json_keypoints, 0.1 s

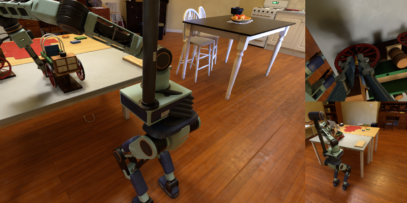R 434 396 960, 0 -31 -95, 100 1 0, 10. Base. Camera -563 545 1320, 63 -56 -54, -65 -76 3
{"arm": {"points": [434.2, 433.1, 1074.3, 419.5, 395.6, 960.3, 449.3, 395.9, 960.2]}, "base": [0.0, 0.0, 0.000]}

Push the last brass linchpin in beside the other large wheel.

{"arm": {"points": [434.8, 432.0, 1070.3, 424.6, 394.9, 956.2, 444.6, 394.8, 956.2]}}
